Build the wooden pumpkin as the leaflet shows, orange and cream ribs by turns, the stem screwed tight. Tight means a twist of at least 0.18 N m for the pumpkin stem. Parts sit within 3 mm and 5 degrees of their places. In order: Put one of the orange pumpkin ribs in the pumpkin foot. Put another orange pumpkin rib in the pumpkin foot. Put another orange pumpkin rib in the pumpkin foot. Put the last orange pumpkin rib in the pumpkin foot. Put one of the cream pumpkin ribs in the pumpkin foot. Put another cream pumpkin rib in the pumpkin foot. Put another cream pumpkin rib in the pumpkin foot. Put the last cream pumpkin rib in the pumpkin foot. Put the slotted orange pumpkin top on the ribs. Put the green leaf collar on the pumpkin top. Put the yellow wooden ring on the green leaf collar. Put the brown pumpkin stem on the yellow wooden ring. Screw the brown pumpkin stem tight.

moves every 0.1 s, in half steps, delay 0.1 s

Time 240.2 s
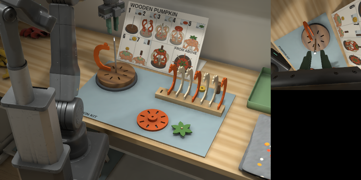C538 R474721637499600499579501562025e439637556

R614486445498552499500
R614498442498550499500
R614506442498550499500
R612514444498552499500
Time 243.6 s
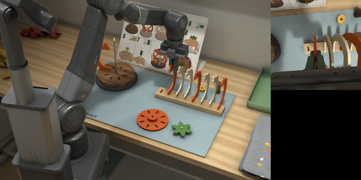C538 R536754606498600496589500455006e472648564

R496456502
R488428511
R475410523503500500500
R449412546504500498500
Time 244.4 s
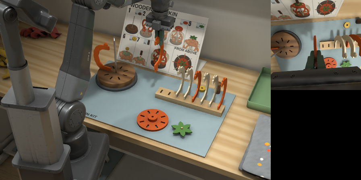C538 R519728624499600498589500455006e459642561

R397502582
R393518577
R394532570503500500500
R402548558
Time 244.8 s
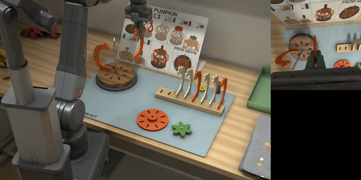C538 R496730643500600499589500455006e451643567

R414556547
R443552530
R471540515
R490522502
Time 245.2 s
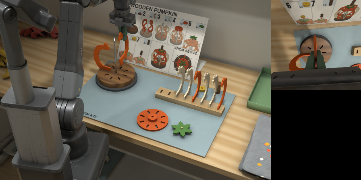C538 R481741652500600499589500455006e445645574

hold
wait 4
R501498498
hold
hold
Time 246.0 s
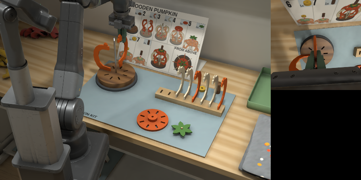C538 R480743652500600500589500455006e445646576

R500498497
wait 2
R500502497
R500506497500502500500
R498508499
R498508499
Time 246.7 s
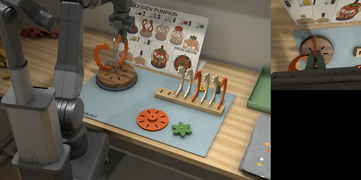C538 R480744652500600500589500455006e445646576

R498508499
R500508497
R500508497
R500508497
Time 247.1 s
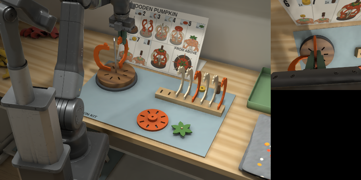C538 R480746652500600500589500454006e445647577

R500510497
R498510499
R498508499
R498508499
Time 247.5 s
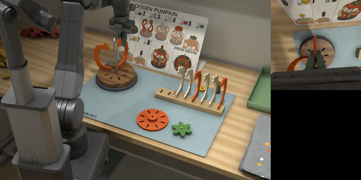C538 R480748652500600500589500454006e446647577

R500508497
R500508497
R500506497
hold
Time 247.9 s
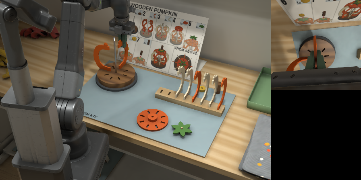C538 R480751652500600500589500454006e446648578

hold
R498500499500500500519
hold
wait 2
R500498497
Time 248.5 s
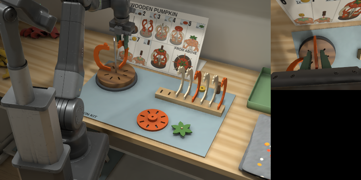C538 R480751652500600500589500454025e446648578

hold
R500486497
R498466499
R503438497
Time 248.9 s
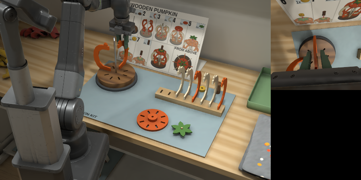C538 R480750652499600500589500454025e446647578

R508410491
R527400475
R554406457
R580428442497500500500
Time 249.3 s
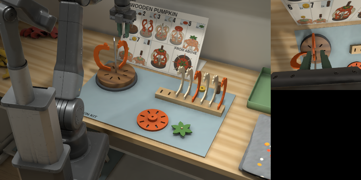C538 R483733649500600500589500454025e445643571

R597460431
R605488425497500500500
R605506422
R601516423
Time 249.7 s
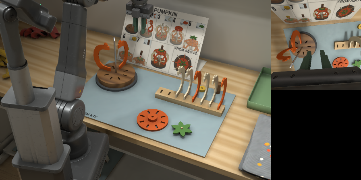C538 R503723635499600499589500454025e451641563

R600522425497500500500
R601526426
R601530426
R600530425
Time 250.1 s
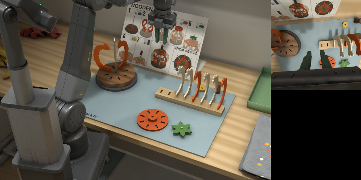C538 R526727619498600498589500455025e461642561

R598532426498498499500
R596534430
R593536433498500499500
R578532441
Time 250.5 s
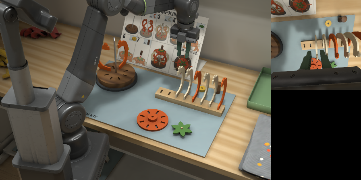C538 R548735603498600497589500455025e474647560

R555526458
R529516475
R511506491
hold
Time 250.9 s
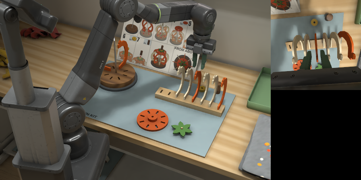C538 R562741594498600497589500455025e483651559

hold
hold
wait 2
R496498499
hold
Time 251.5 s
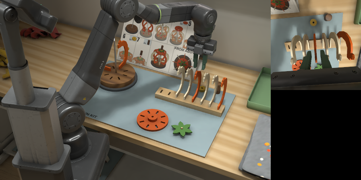C538 R562741594499600497589500455025e484651559

R496498499
hold
hold
R498512499499500502500
R497526497
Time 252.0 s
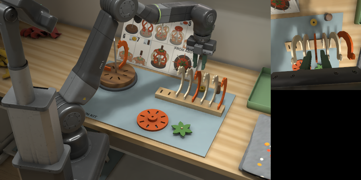C538 R562742594499600497589500455025e483651559

R497542497
R497548497500500500500
R497542500
R497528500500500500476
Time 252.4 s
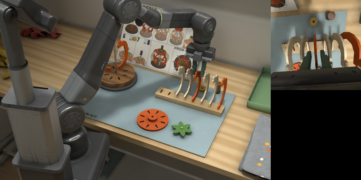C538 R562751594498600496589500455025e486654561

R497512497
hold
hold
hold
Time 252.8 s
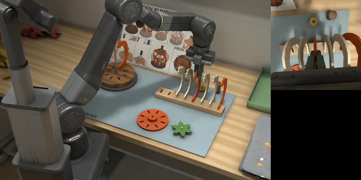C538 R562754594498600496589500455006e487655562

hold
R498496499
R497478500
R499454502
R500422500500494500500
R500396497502486501500
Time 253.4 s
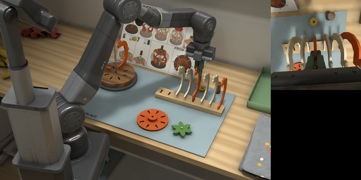C538 R562747594498600496590500456006e486654561

R494378492502476501500
R489372488502466501500
R476380485502452501500
R462394486502442501500
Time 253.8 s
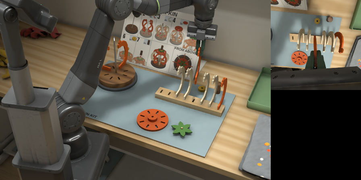C538 R560721592498600496597502476006e480648556

R443416490502434501500
R428438498502430501500
R414462507500428503500
R408480518502428504500
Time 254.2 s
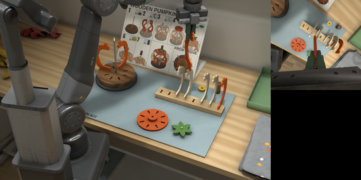C538 R547705591499600497596502527006e468641550

R404494525503430503500
R400502527503432503500
R397506530502432501500
R397512533502432501500
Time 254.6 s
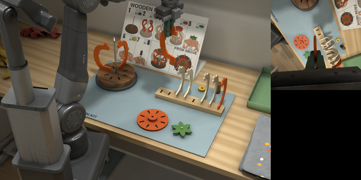C538 R526704597499600497569503572006e454636545

R399518534503432503500
R400522532503434503500
R402524534502434501500
R403528535502434501500
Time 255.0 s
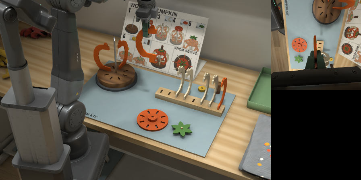C538 R504708604499600498524502597006e444633539

R407536533502434501500
R410540530503432503500
R416544530503430503500
R423550528503430500500
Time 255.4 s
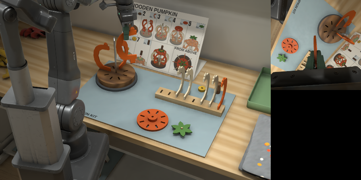C538 R484717612499600498472501596006e438632537

R428558525503430500500
R433564522502430501500
R445572518502432501500
R457574516502440501500
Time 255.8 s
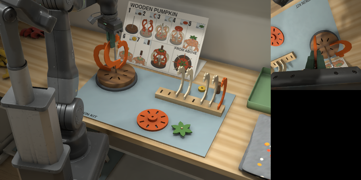C538 R469730617500600499427501568006e436632540

R474564509502458501500
R486546504502476501500
R494524500
R498506499
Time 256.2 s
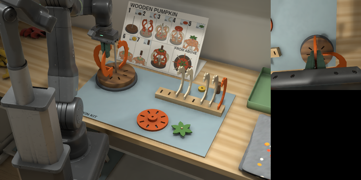C538 R463743619500600500411500545006e436634546

hold
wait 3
R501500498
hold
hold
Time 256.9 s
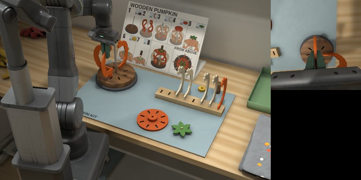C538 R464743619500600500411500546006e436634547

hold
R501500498
R501506498500498497500
R498510499
R498510499
R501508498
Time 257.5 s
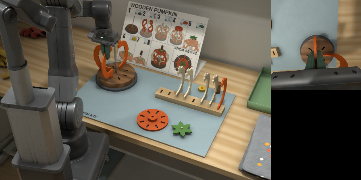C538 R464745619501600500411501545006e436634548

R501508498
R500508497
R498508499
R498508499
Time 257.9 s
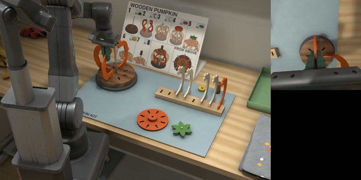C538 R464747619500600500411500545006e436634549

R500510500
R501510498
R500508497
R500508497
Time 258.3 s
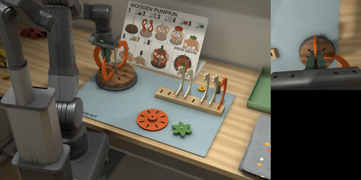C538 R464749619500600500411500545006e436635550

R500508500
R500506500
hold
hold
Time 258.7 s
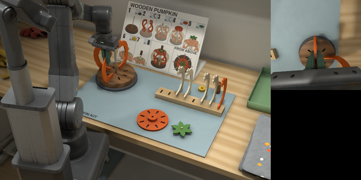C538 R464751619501600500411501545006e436635551

R500502497500500500519
hold
hold
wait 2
R500500500
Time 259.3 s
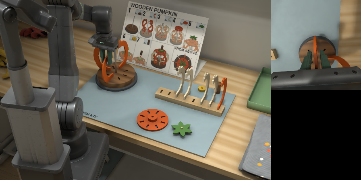C538 R464751619501600500411501545025e436635551

R500486500
R500466500
R501444498500508500500
R504426495500522500500
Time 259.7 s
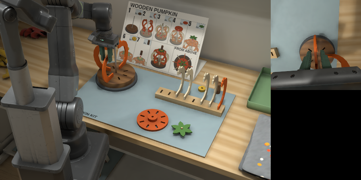C538 R464746619501600500411501546025e436634549

R521420491500538500500
R548424484500552500500
R573434476500562500500
R586448471499564502500
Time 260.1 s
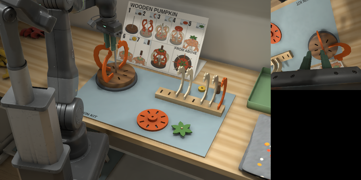C538 R471729617501600500430500572025e436632541

R592458471499564502500
R594466471498564499500
R597474468498564499500
R600478468498562499500
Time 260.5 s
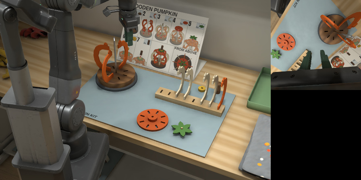C538 R492721610500600499473500596025e440632539

R600482468498562499500
R598486469498562499500
R598490469498562499500
R600492468498562499500
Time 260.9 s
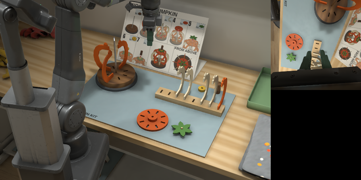C538 R514717603499600499520501598025e447634543

R600494468497562497500
R598498469497564497500
R598502469498564499500
R597504468498562499500
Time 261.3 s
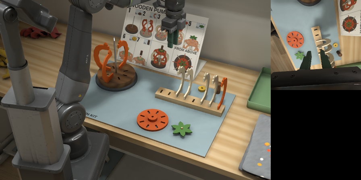C538 R536716597499600498564503577025e459638548

R597508468498562499500
R596514469498564496500
R596518469498564496500
R593522469498564499500
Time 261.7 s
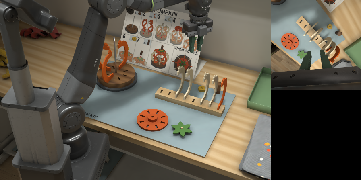C538 R558719590498600497592502538025e474644553

R593532469498564499500
R589542471497564497500
R578554475498562496500
R564568479498560496500
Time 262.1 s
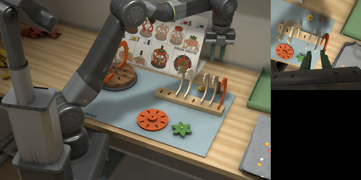C538 R579727584498600497599502490025e491655556

R543566484500550497500
R521554491498536499500
R507532495498522499500
hold
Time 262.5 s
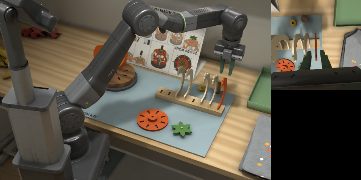C538 R587741581497600496590501457025e501664557

R498500499501502498500
R496498499
hold
hold
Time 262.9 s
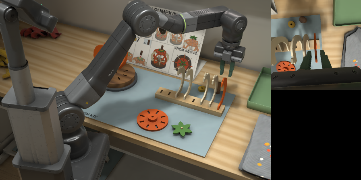C538 R587741581498600497589500455025e501664557

hold
hold
hold
R496496499
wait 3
R498512499
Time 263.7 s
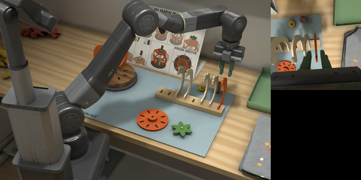C538 R587741581498600497589500455025e501664557

R498528499
R497544497
R497552497497500500500
R497544497
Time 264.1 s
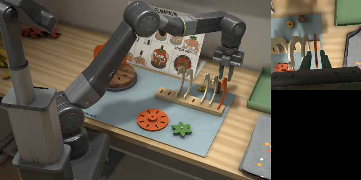C538 R587749581498600496589500455025e502665558

R497528500500500500476
R497512497
R498502499
hold
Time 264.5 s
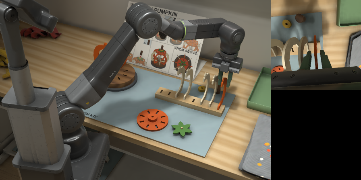C538 R587754581497600496589500455025e504667559

hold
hold
R498494499
R498478499
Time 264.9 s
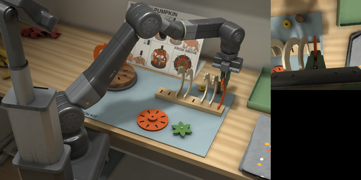C538 R587754581497600496589500455006e504667559

R498458499
R497442492500508497500
R493430481500520497500
R481416457501530498500
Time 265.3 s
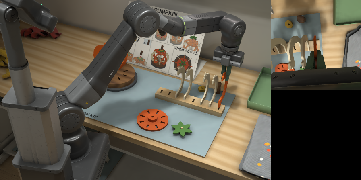C538 R587745580498600496587499451006e502665558

R467404440501538498500
R445402441501542498500
R423408457500544500500
R403426487498546499500
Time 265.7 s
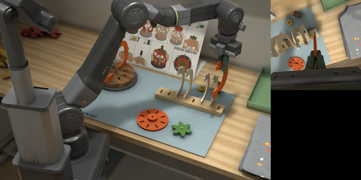C538 R578725569499600497569499428006e492653549

R391446516498546499500
R385470543500542500500
R387488560501540498500
R389498570501536498500
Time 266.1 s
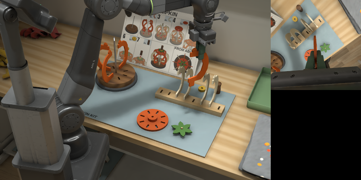C538 R555715574499600497542498409006e472641544

R392502573502534501500
R395510575502534501500
R398516578501534498500
R399518579501532498500
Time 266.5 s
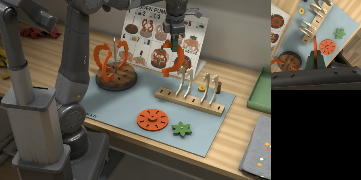C538 R531717590499600498516498401006e457636544

R401522578503532500500
R402528579503534500500
R404534580503536500500
R408540582502536501500
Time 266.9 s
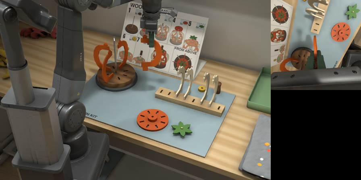C538 R510722607500600499491499400006e449635545

R413548578502538501500
R424564569503538500500
R437572557503534500500
R460566537503524500500
